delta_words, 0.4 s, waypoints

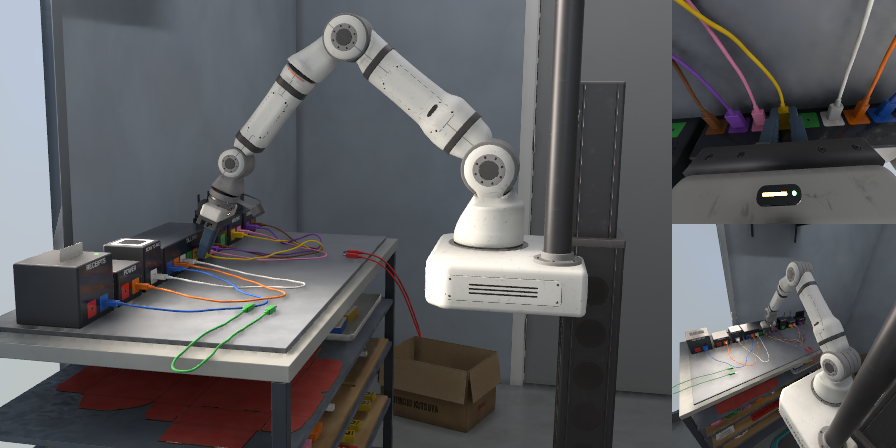R -302 391 1885, -36 93 8, -22 0 -98, 14. Base. Camera 434, 0 17 99, 100 0 0

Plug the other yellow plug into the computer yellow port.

R right 0 tipright 1 open 15 B500500500
